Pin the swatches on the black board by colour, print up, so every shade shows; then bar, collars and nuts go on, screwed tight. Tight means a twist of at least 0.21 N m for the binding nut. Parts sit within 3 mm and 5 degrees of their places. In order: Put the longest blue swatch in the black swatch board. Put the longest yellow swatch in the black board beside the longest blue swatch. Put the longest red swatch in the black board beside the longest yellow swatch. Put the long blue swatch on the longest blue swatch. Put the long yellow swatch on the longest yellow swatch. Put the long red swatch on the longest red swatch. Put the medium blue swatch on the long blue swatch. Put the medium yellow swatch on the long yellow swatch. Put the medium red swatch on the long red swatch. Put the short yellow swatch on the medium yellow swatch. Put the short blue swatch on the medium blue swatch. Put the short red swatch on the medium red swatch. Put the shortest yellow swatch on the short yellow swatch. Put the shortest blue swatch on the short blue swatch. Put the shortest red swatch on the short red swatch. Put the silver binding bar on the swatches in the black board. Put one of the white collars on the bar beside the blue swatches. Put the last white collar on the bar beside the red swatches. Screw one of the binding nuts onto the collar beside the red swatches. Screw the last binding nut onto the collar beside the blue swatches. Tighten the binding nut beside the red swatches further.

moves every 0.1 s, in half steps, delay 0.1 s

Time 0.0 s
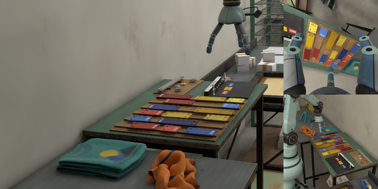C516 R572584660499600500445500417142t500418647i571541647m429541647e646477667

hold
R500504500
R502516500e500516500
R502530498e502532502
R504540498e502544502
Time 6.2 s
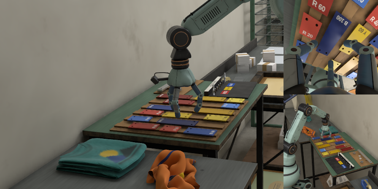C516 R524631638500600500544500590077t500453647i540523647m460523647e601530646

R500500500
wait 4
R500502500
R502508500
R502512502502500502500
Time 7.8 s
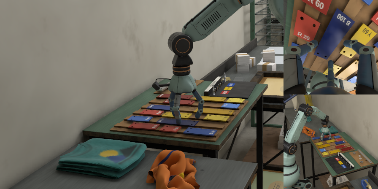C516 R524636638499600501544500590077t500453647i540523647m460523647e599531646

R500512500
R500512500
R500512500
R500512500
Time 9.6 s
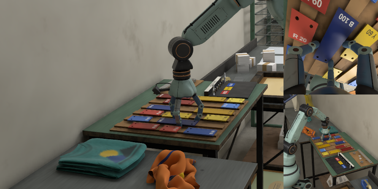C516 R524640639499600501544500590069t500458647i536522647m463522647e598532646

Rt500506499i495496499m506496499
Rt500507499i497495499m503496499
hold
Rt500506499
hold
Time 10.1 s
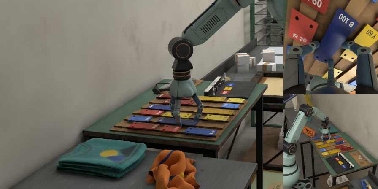C516 R524640639499600501544500590064t500459647i534521646m466521646e598532646

R500496500
R500490500m501496500
R500474500
R500456500
R504444508500494500500
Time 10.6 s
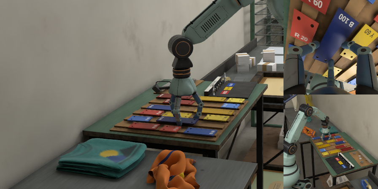C516 R524637639499600501544500590064t500458647i534521646m466521646e599531646

R511442519500484500500i499495499
R527454545500464500500
R542470574500440500500
R551486593500426500500
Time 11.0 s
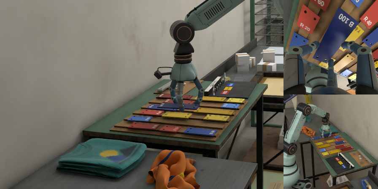C516 R526627642499600501536500593064t500458647i534520646m466521646e606526648

R558496605500416498500
R562500609500412498500
R562500607500412500500
R562500607500410500500
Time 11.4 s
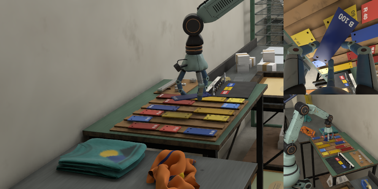C516 R540624666498600500470500595064t500458647i534520646m466520646e617522653

R560500609502410498500
R561500611502410498500i496497499m504497499
R562500609502412500500
R562500609502412500500
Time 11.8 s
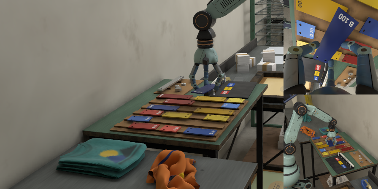C516 R553624689499600499417500555064t500458647i534520646m466521646e622520657

R560500607502412498500
R560502609502410498500
R561502611502410500500
R560502609502412500500
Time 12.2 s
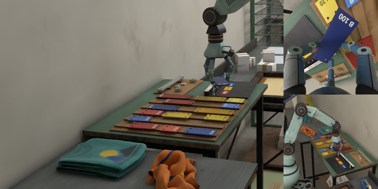C516 R567624713499600499400499491064t500458647i533521646m467521646e624521662

R562502611502410500500
R558506607502414500500
R556514603502418500500
R547524585502432500500
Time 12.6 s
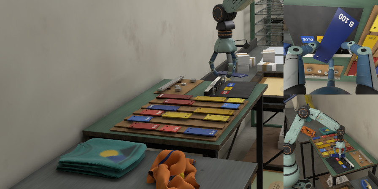C516 R581624737499600499428499431063t500458647i533521646m467521646e623524671

R534534560502452500500
R518534533502472500500
R507528514502488500500
R500516502
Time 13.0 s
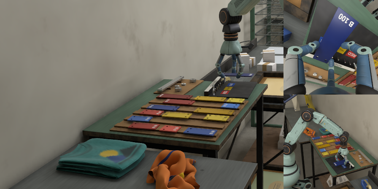C516 R589631751499600499459499409063t500458647i533521646m467521646e621529681

R500508500
R500502500
hold
hold
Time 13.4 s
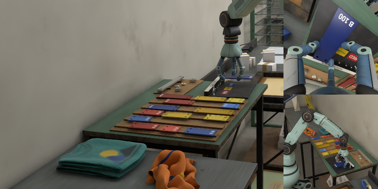C516 R589633751499600500460500408063t500458647i533521646m467521646e621529682

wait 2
R498502500
R496504502502500498500
R496508502
R496510502502498498500
R496510504
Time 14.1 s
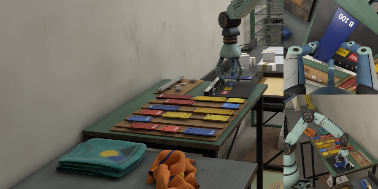C516 R588634751500600501460501408063t500458647i533521646m467521646e620530682

R496508504502500500500
R498510502
R500508500
R500508500
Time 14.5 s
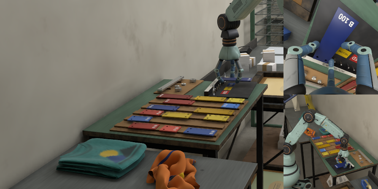C516 R587636752501600502461502408063t500458647i533521646m467521646e620530683

R500508500
R500510500
R500510500m502495500
R500508500
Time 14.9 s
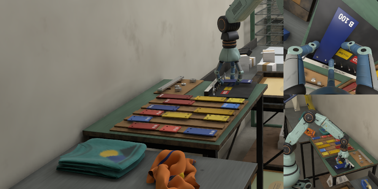C516 R587638752501600502461502408063t500458647i533521646m467521646e619531684

hold
hold
Ri498496500m502496499
Rt500503500i499498500m501498500
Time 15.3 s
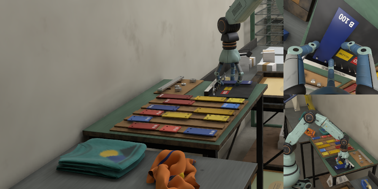C516 R587639752501600502461502408063t500458647i532521646m467520646e619531684

R500500498t500499500i501500500m499500500
Rt500498500i502501500m498501500
Rt500496500i504502500m496502500
Rt500495500i506503500m493503500
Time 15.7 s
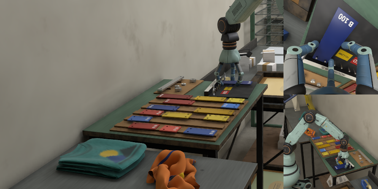C516 R587639752501600502461502408067t500456647i534521646m466521647e619531684

Rt500497500
Rt500499500i504501501
hold
R500498500
R502496500
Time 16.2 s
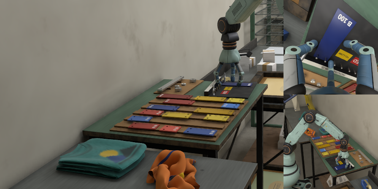C516 R587639752501600502461502408078t500453647i540524647m460524647e619531684

R502492500
R500490500
R500476500
R500460500
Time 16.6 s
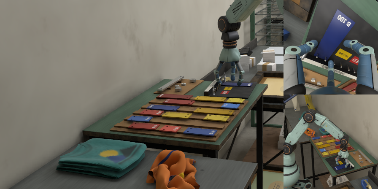C516 R588637752501600502461502408078t500453647i540524647m459524647e619531684

R495450490
R491448477
R479458451
R468476424500502500500
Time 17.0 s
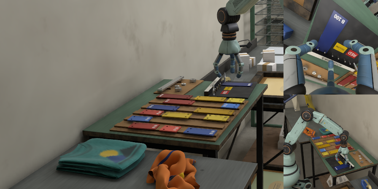C516 R587627749500600502461502408078t500453647i540524647m459524647e622527678

R458488402
R456496392498502500500
R453500389
R451500389498502500500
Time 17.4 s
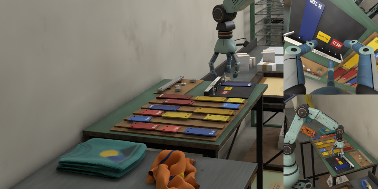C516 R578624730500600502460502409078t500453647i540524647m459524647e624522666

R451500387498504500500
R451500387
R451500387496502500500
R453500387496502500500
